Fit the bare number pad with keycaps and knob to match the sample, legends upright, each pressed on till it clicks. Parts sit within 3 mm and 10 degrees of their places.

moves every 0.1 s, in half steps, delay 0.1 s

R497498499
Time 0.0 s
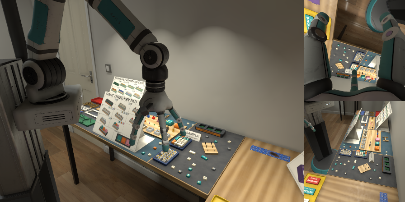C520 R502575385500600500471500596158t500410647i585472647m553573647r447573647l415472647e428447413

Ri502499499l498499499
Ri510497495l490497495
Ri519494489l481494489
Ri518494489l482494489
Ri516495489l484495489
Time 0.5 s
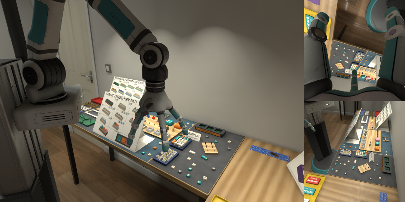C520 R502575385500600500471500596158t500410647i600467639m553573647r447573647l400467639e428447413

Ri512496490l488496490
hold
Ri505499496l495499496
hold
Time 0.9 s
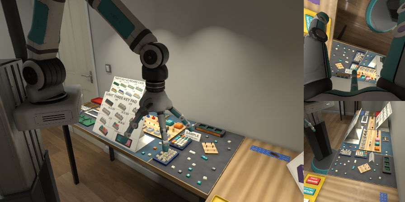C520 R502575385500600500471500596158t500410647i612464629m553573647r447573647l388464629e428447413

R501500502500502500500t500504500i501500500m498497500r502497500l499500500
R504504503500506500500t500507500m496494500r504494500
R512512510500516500500t500510500m494492500r506492500
R525522518500530500500t500511500m494491500r506491500
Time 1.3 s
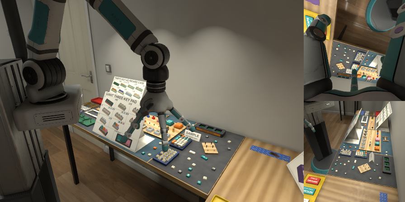C520 R503576386500600500477500597150t500417647i613464629m549567647r451567647l387464629e430448412

R543536530500550500500t500509500m494491500r506491500
R560552541502570499500t500507500m494491500r506491500
R568560548501582497500t500505500m493491500r507491500
R572562551499586498500t500505500m493491500r507491500
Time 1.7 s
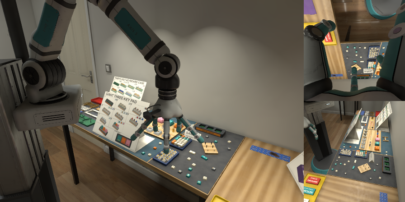C520 R515587395500600500525500597126t500427647i613464629m541556647r459556647l387464629e443455413

R572562551500588500500t500506500m493491500r507491500
R573566552500588500500t500507500m493491500r507491500
R573566552501590497500t500508500m493491500r507491500
R573564552501590497500t500508500m493491500r507491500
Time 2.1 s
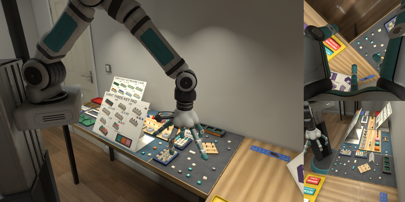C520 R532601406499600500580501560103t500435647i613464629m533546647r467546647l387464629e459468416

R574564551501590497500t500509500m493490500r507490500
R574566551499592498500t500509500m493490500r507490500
R573566552500592500500t500508500m493490500r507490500
R575566553502592499500t500509500m493490500r507490500
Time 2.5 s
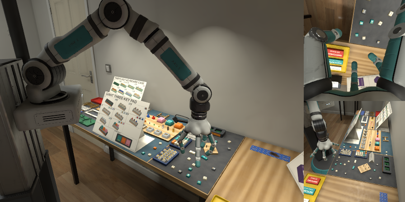C520 R548616418499600500600501496078t500446647i613464629m525535647r475535647l387464629e473485421

R578566554501592497500t500510500m497495500r503495500
R575566553501592497500t500511500m497495500r503495500
R572566551501588497500t500511500
R561562543499574498500t500511500
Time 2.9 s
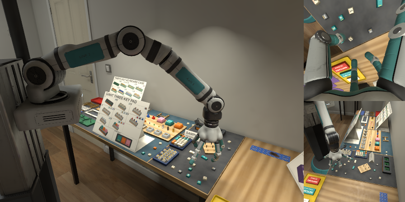C520 R565631430499600500575501434059t500458647i613464629m521528647r479528647l387464629e483509427

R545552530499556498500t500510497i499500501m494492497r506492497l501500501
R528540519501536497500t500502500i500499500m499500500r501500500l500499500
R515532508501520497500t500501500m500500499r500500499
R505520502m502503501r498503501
